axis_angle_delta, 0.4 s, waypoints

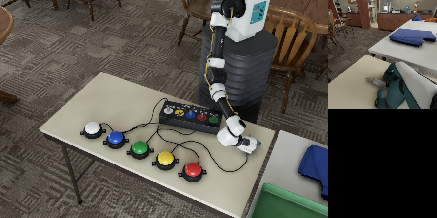R 433 -294 1, -38 44 -81, 76 66 0, 18, tips 17 24 106, 17 70 108, 7 43 74, -10 40 66, -21 39 60. Base. Camera 1182 -1265 1315, -62 39 -68, 53 85 0

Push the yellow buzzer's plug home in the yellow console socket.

position: 0.0 0.0 -0.5; rotation: -0.86 -0.49 -0.15 0.1; gripper: 0.7; thumb: 0.1 0.9 -0.1; index: 0.1 -0.8 -0.3; middle: 0.0 0.0 -0.4; ring: 0.0 0.0 -0.3; little: 0.0 0.0 -0.3
base: 0.0 0.0 0.0
